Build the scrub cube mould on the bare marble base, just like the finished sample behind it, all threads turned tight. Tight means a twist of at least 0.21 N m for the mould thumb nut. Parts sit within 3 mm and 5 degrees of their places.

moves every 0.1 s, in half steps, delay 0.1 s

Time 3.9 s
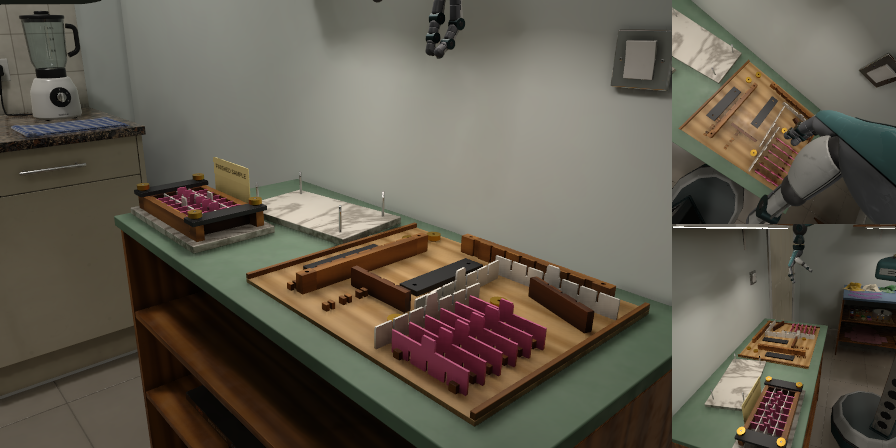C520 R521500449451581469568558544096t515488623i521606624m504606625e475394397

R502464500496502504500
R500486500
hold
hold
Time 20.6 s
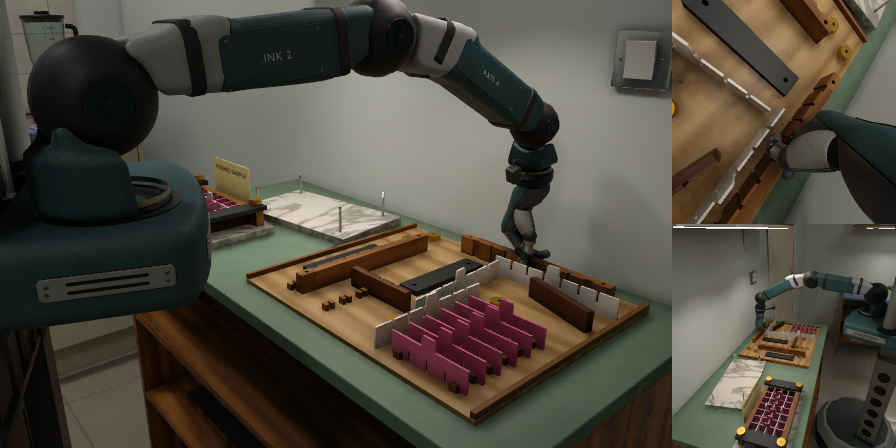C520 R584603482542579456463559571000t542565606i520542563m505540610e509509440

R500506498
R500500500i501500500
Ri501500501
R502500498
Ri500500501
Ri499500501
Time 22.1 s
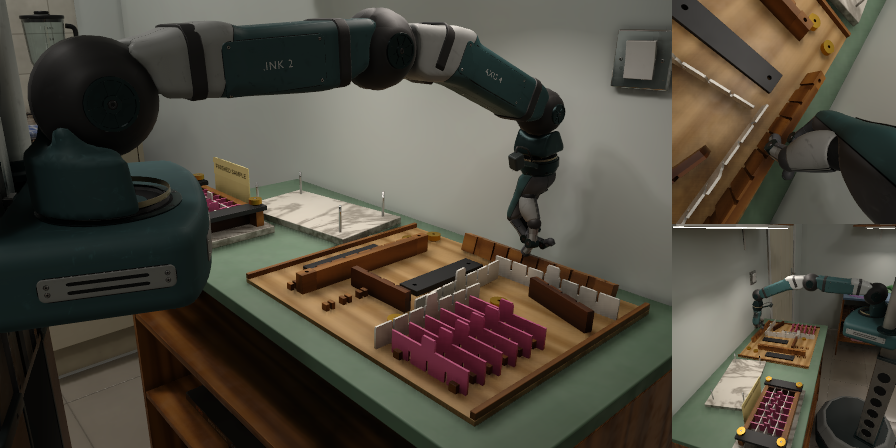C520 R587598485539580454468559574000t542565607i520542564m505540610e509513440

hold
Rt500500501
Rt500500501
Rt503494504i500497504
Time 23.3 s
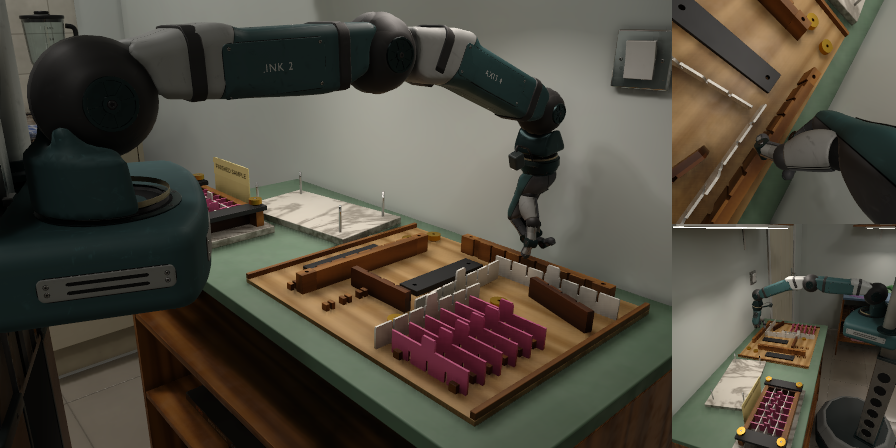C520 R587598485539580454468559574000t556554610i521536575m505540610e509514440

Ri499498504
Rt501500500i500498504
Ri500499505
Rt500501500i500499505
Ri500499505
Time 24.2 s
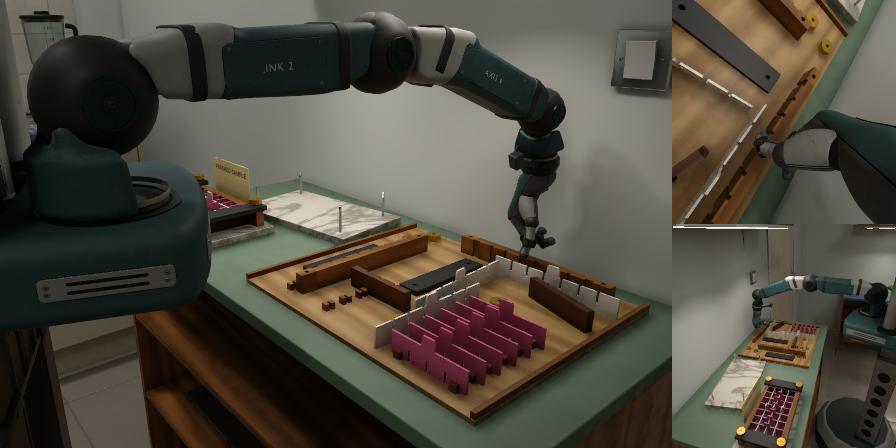C520 R587598485539580454468559574000t557554610i520532589m505540610e509514440

Ri500500505
Ri500500505
Ri500500505
Ri500501505
Ri500501505
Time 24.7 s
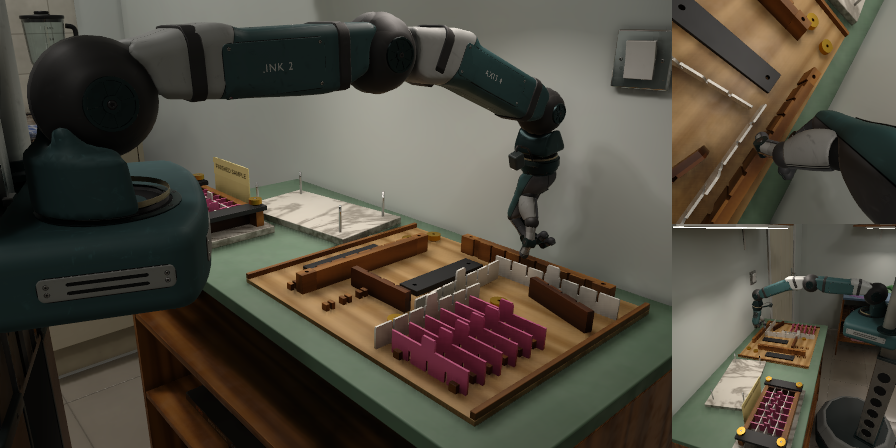C520 R587598485539580454468559574000t557554610i520532597m505540610e509514440

Rt498502499i499501504
Rt500499500i500501504
Rt501499501i500502505
Rt501498501
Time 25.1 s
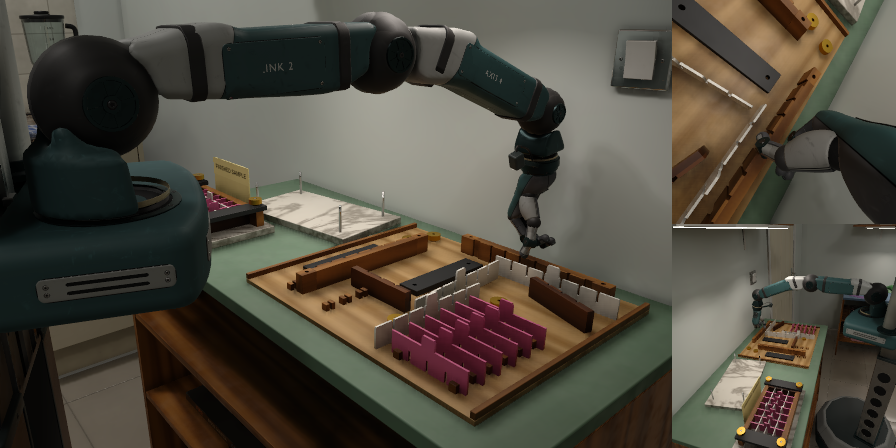C520 R587598485539580454468559574000t556555609i520534602m505540610e509514440

Rt500498501i500502504
Rt500499501i500502504
Ri500502504
Rt501499501i500502504
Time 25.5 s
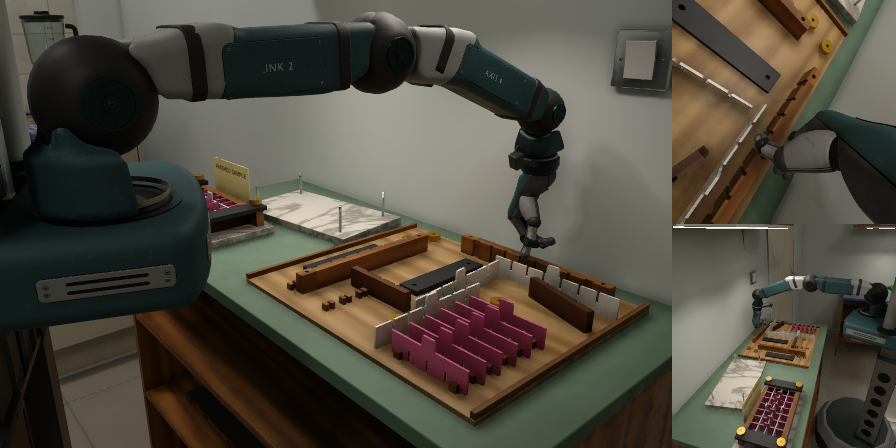C520 R587598485539580454468559574000t557553611i520537609m505540610e509514440

Rt502497501i500502504
Rt502497501i500502504
Ri500503504
hold
Ri500502502
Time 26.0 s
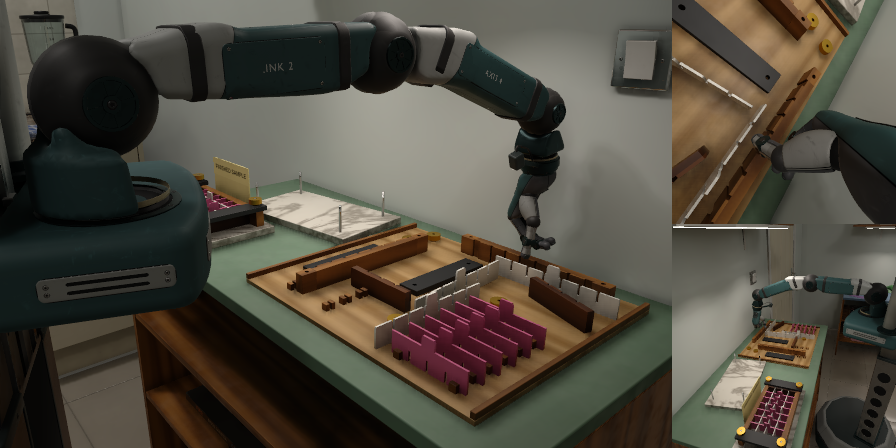C520 R587598485539580454468559574000t559550612i520540614m505540610e509514440

hold
R500512500
R500524500
R498526498
R498522498
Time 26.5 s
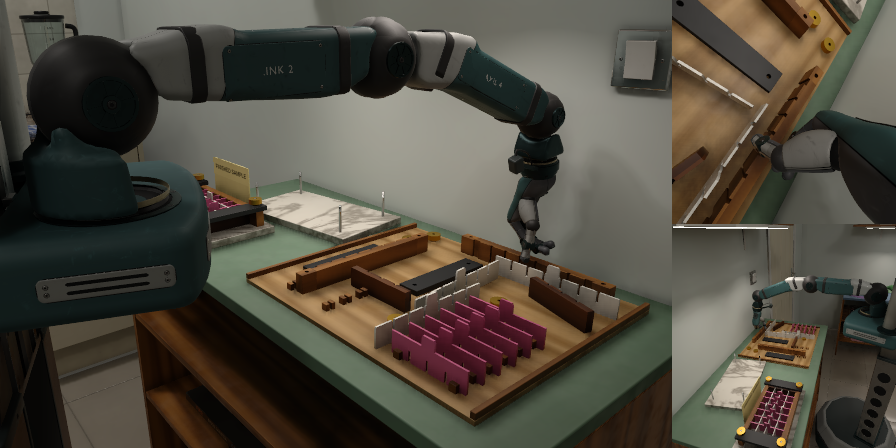C520 R587601485539580454468559574000t559550612i520541616m505540610e509517441

R498512498
hold
R500500500
hold
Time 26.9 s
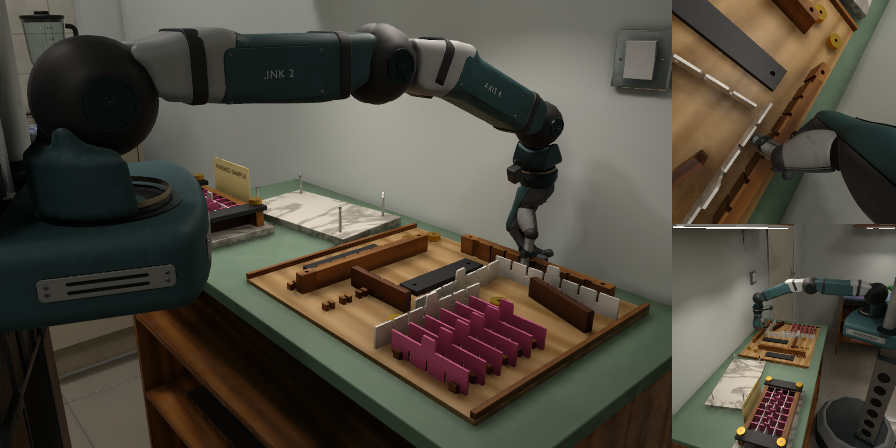C520 R587603484539580454468559574000t559550612i520541616m505540610e509517441

Rt491501503
Rt487509499
Rt487509499
Rt487513497i500499500
Rt487513497i500498499
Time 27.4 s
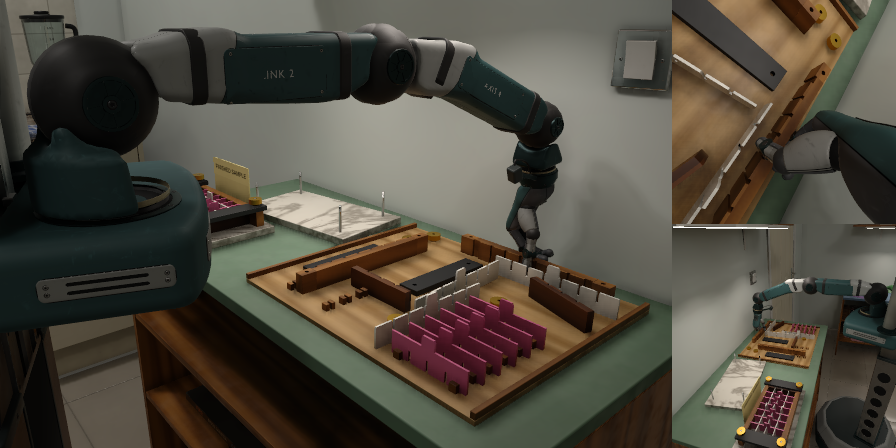C520 R587603484539580454468559574000t551553613i520543617m505540610e509517441

Rt487512497i500496498
Rt489509498i500495497
Rt490508498i500496497
hold
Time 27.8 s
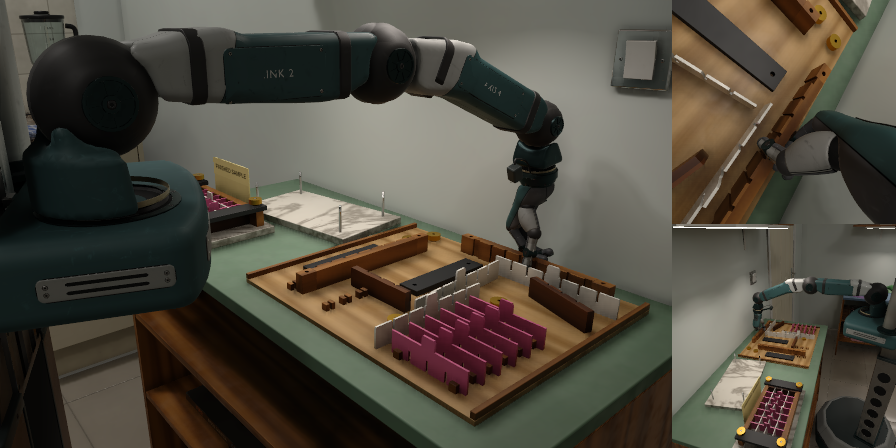C520 R587603484539580454468559574000t551553614i520543617m505540610e509517441

hold
R500490500
R500478500
R502464500
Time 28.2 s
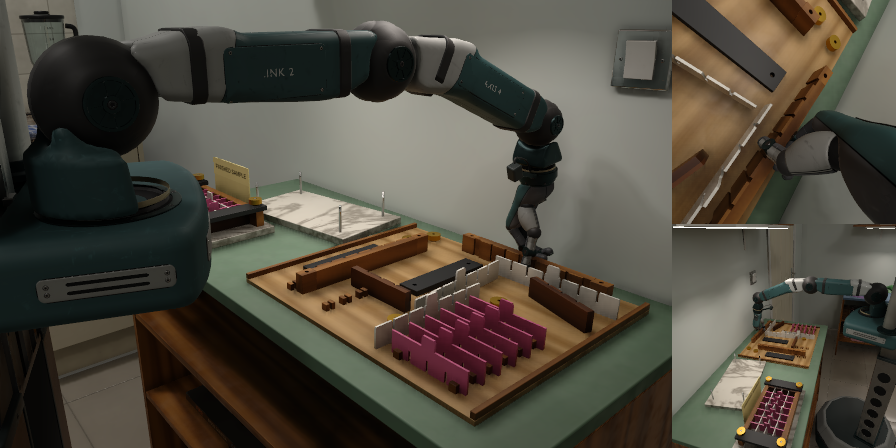C520 R587602484539580454468559574000t550555613i519544617m505540610e509517441

R500458500
R500458500
R498464500
R500478500
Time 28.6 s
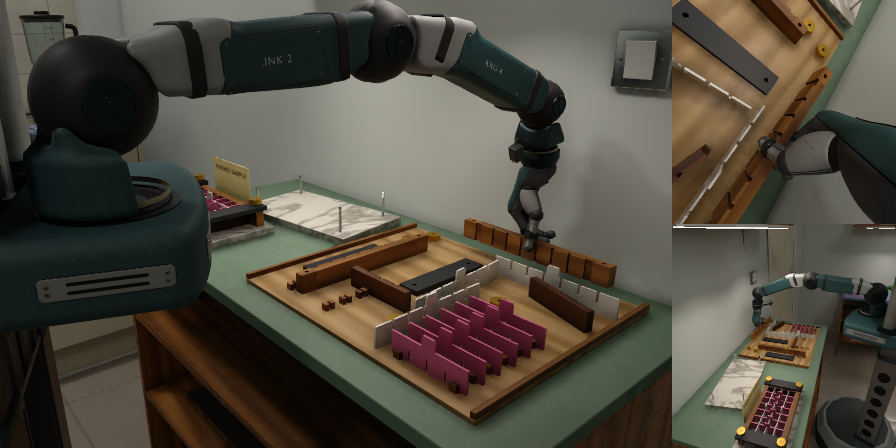C520 R587593485539580454468558574000t550555613i519544617m505540610e509509440

R500490500
hold
hold
R494480498
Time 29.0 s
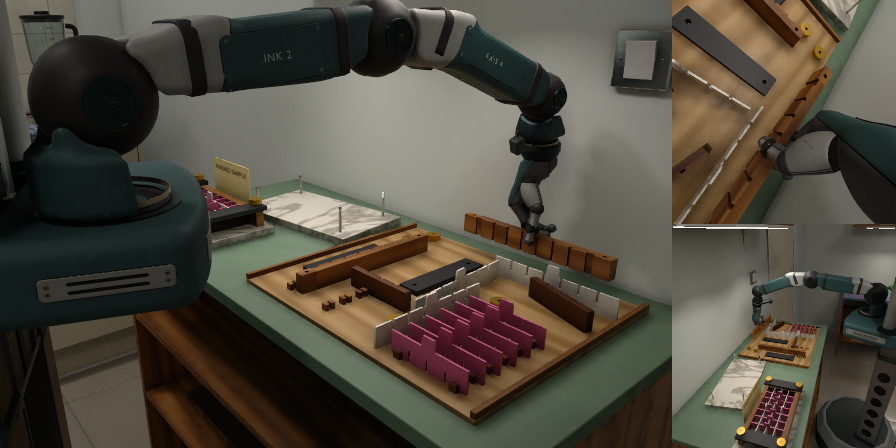C520 R587592485539580454468559574000t550555613i519544617m505540610e509509440

R486460499500506500500
R461444510502520504500
R435444522504536506500
R412462533504550508500
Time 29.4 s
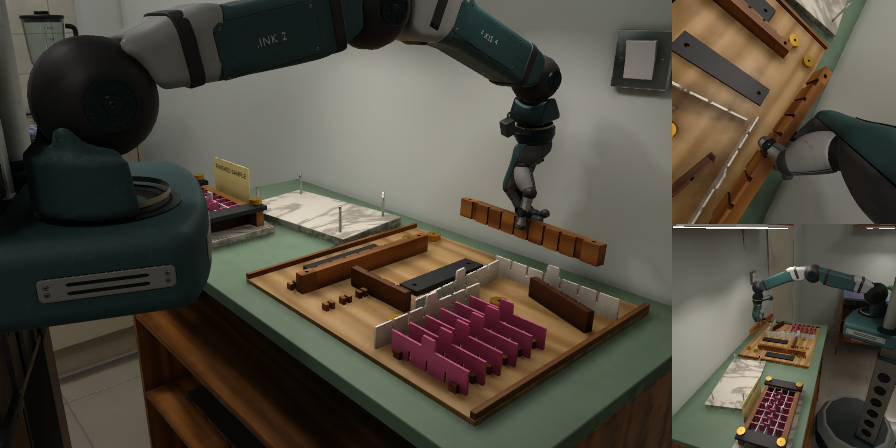C520 R579582486531581451477557579000t550555613i519544617m505540610e505496441

R402484536504560508500
R397496540503564510500
R397498542503564510500
R401500542504562508500
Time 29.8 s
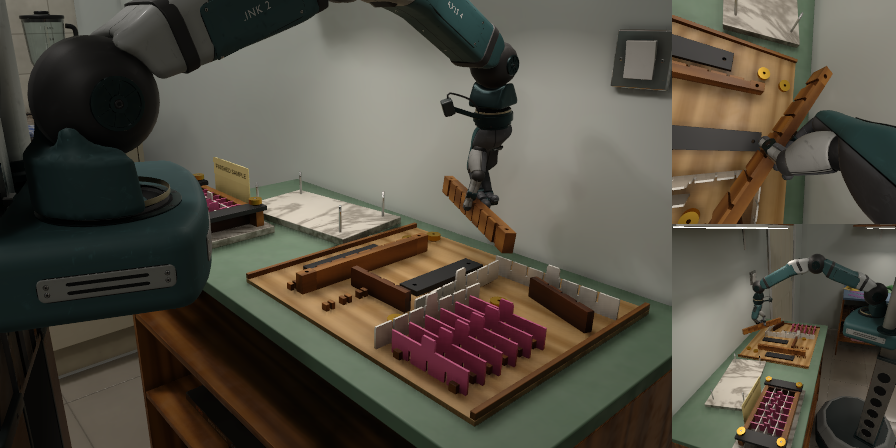C520 R557581494502584446510554584000t550555613i519544617m505540610e497485444

R403500544502564508500
R407498546502564508500
R409500548502564508500
R413498551502564506500
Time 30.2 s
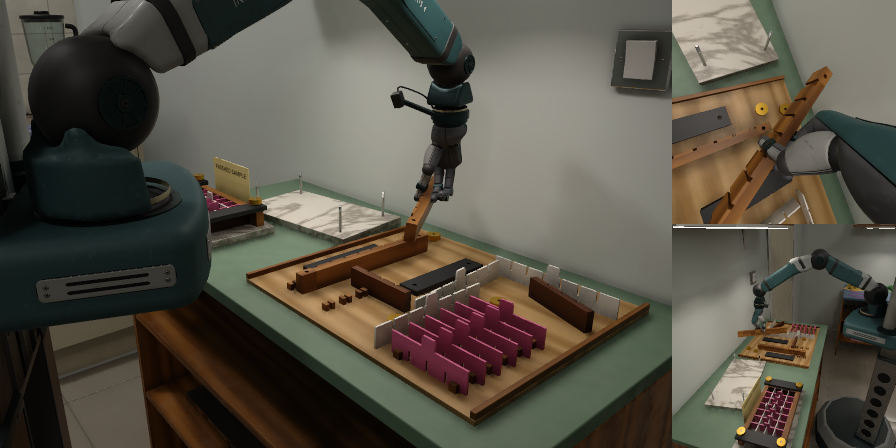C520 R539581503477584451539554574000t550555613i519544617m505540610e491480447

R417500553500564506500
R418500555500564506500
R419500553500564506500
R420498555498564506500
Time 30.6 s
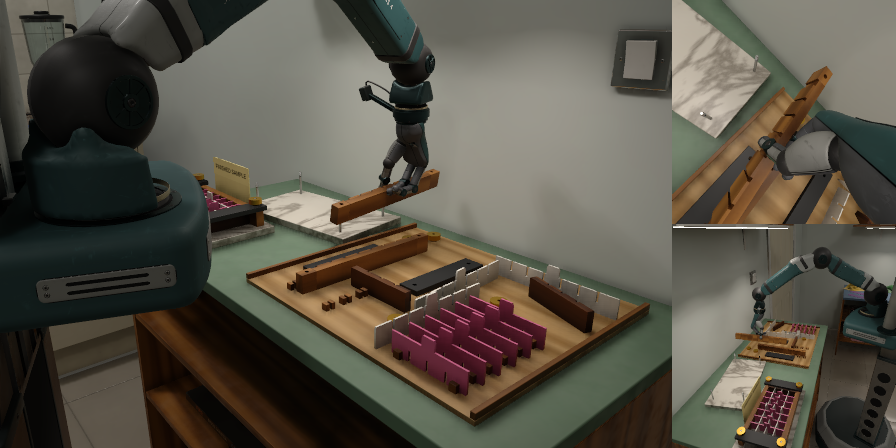C520 R518581516452582470568557546000t550555613i519544617m505540610e482477452

R422498557498564504500
R424500557498564504500
R426500560498564504500
R426500560498564502500
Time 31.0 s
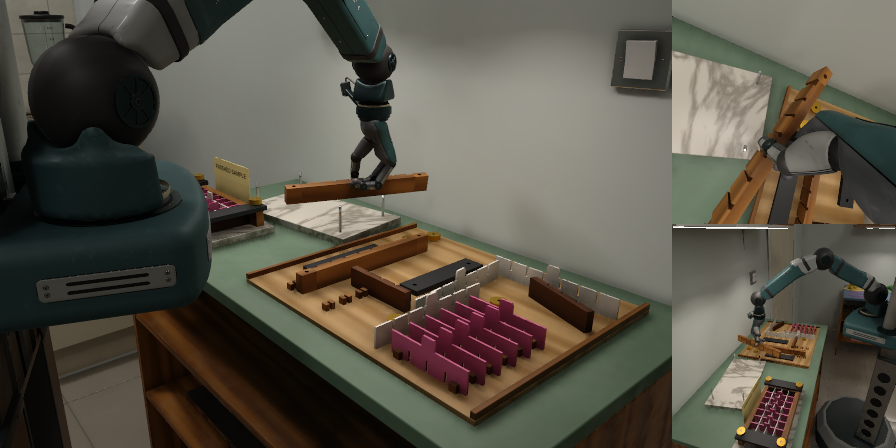C520 R502581529441580494580560510000t550555613i519544617m505540610e474478457

R424500557498564502500
R422498559496564502500
R422498559496562502500
R422500559496562500500
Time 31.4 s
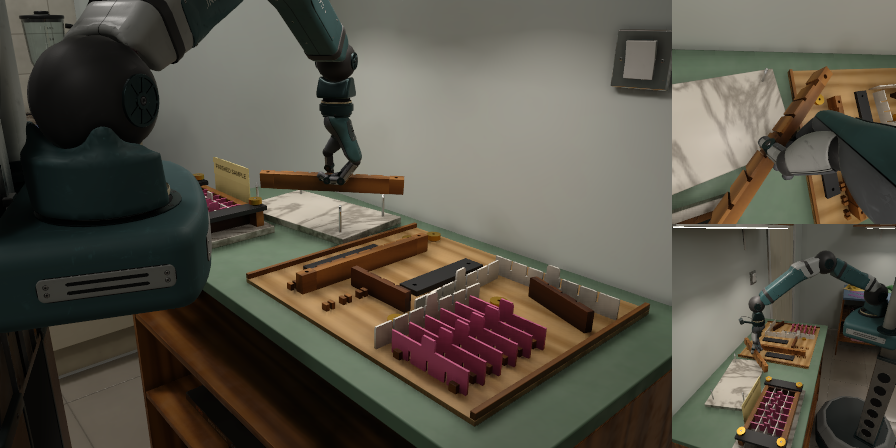C520 R486581542443580518575560472000t550555613i519544617m505540610e465481463

R422500557496562500500
R425500553496560500500
R435502548498552498500
R456512533498536498500
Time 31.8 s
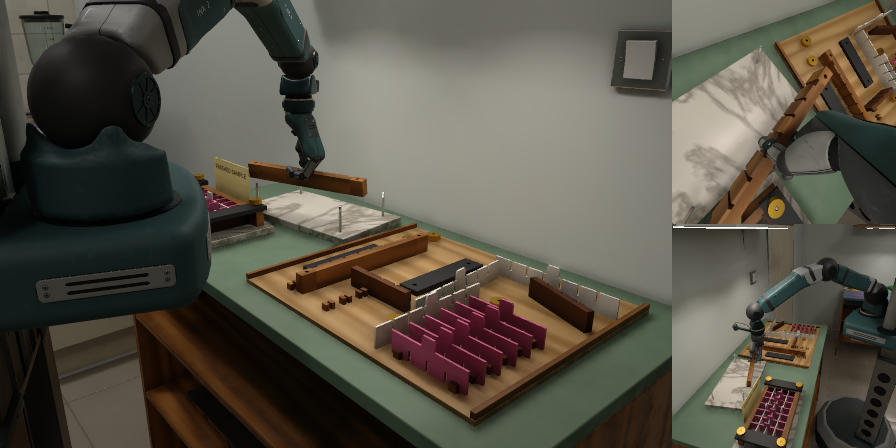C520 R471581554456581538557558442000t550555613i519544617m505540610e457487468

R477522517498520500500
R492518507500508500500
hold
hold
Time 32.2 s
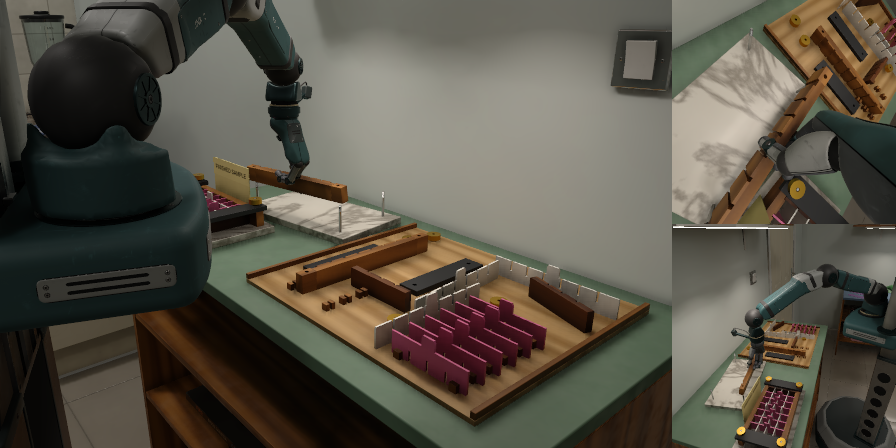C520 R468584557460582541552558437000t550555613i519544617m505540610e455491470

hold
hold
R500500498
R500504498
R500508498
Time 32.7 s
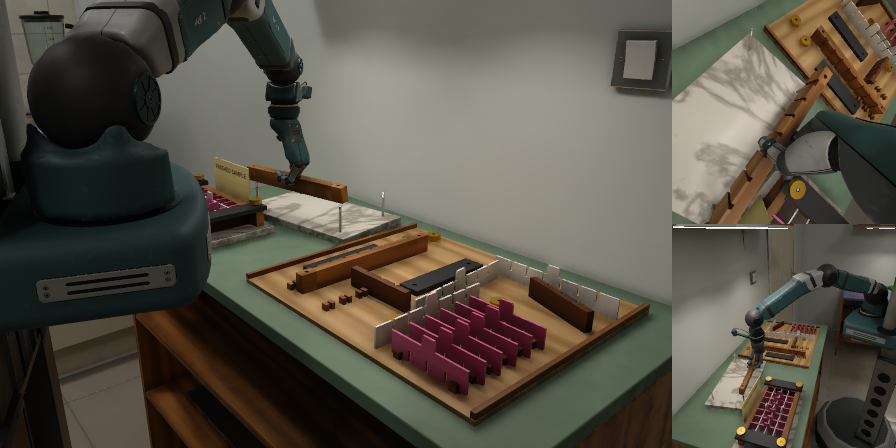C520 R468585557459582541552558437000t550555613i519544617m505540610e455491470

R500510498
R500510498
R500510498
R500512498
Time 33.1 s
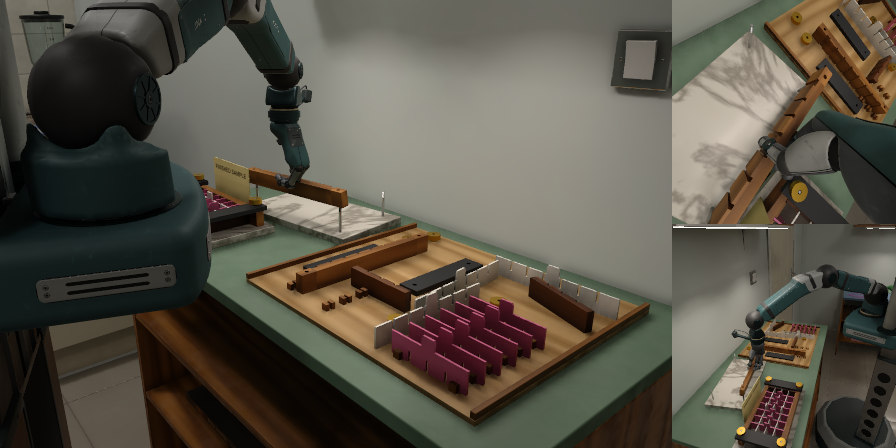C520 R468587557459582541552558437000t550555613i519544617m505540610e455492471

R500512500
R500512500
R500510500
R500510498
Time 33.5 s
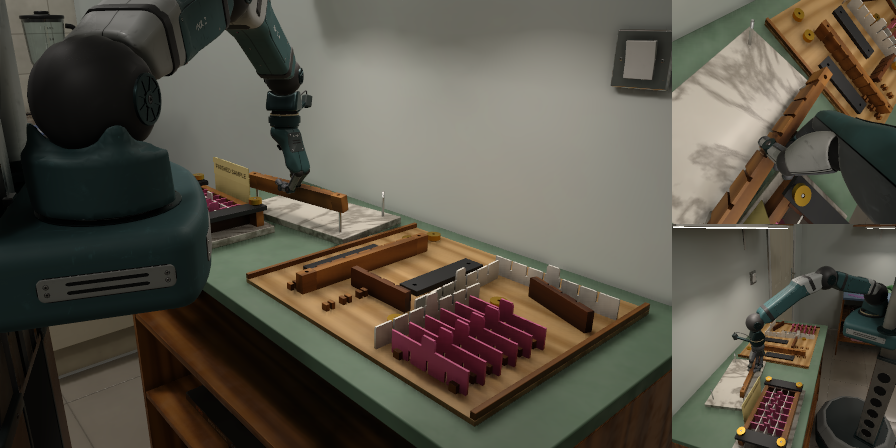C520 R468589557459582541552558437000t550555613i519544617m505540610e455494471

R500512498
R500516500
R498498498
hold
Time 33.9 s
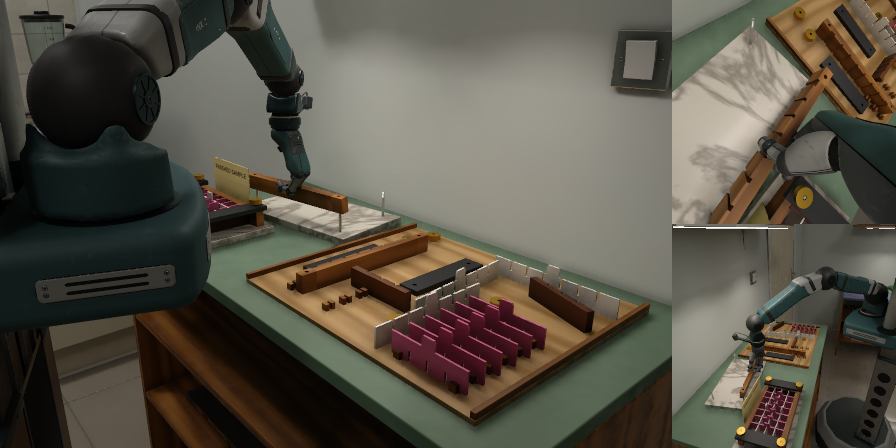C520 R468590557460581542552558437000t550554613i520544617m505540610e455494471

hold
hold
hold
hold
hold
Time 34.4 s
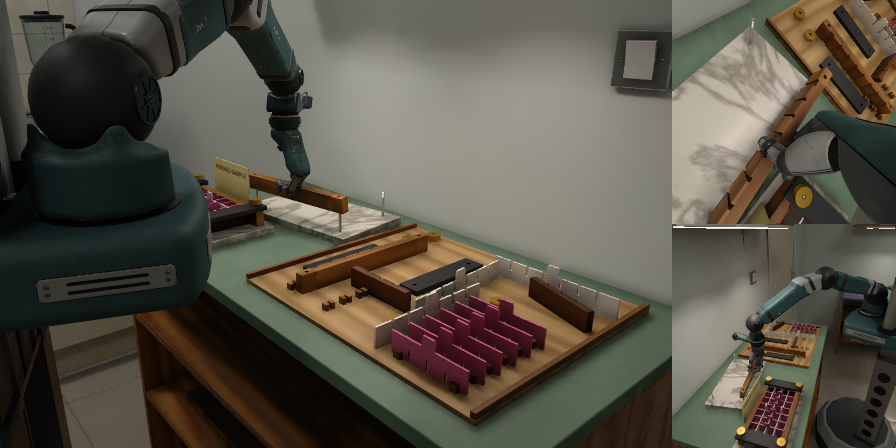C520 R468590557459582541552558437000t550555613i519544617m505540610e455494471

R496496496
hold
R496500496
R496502496
R498504498
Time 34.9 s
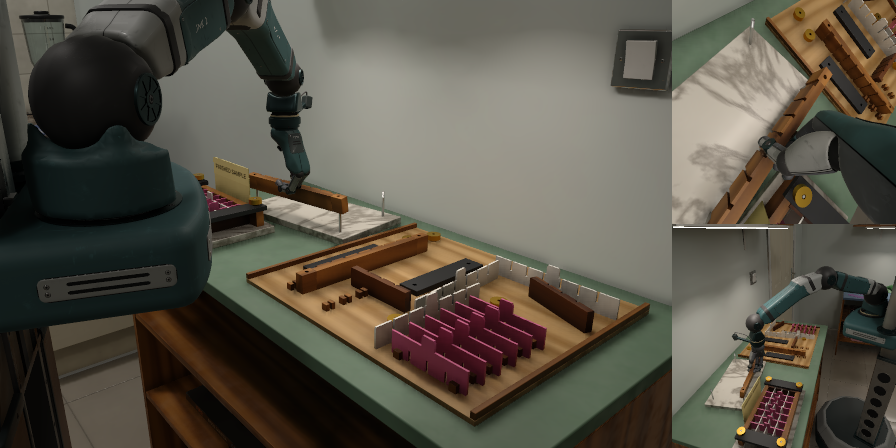C520 R468590557459581541552558437000t551555613i519544617m505540610e455494471

hold
R498504496
R496506496
R496506494
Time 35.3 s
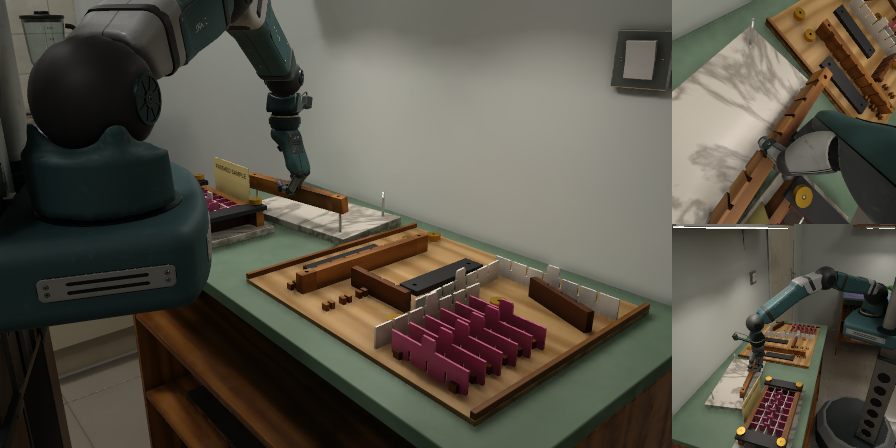C520 R468590557459581542552558438000t551555613i520544617m505540610e455494471

R494508496
hold
R496510496
R500500500500500500500
hold
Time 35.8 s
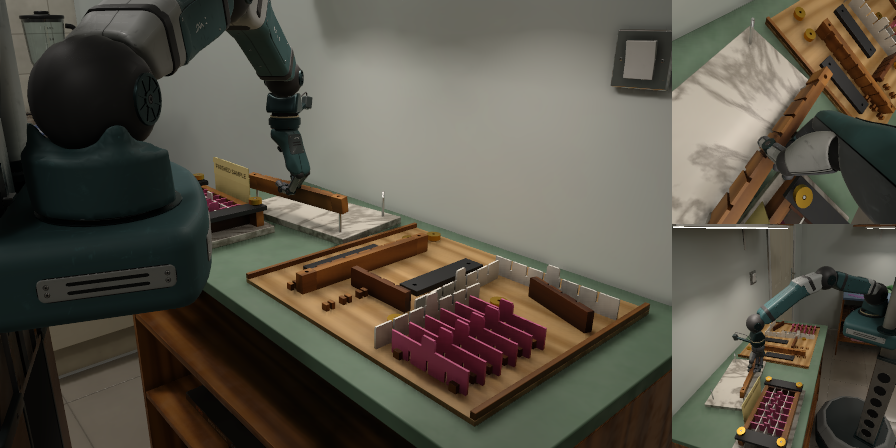C520 R468590557460581542552558438000t551555613i520543616m505540610e455494471

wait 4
R498498498
R498496498
R498496496
R498498496
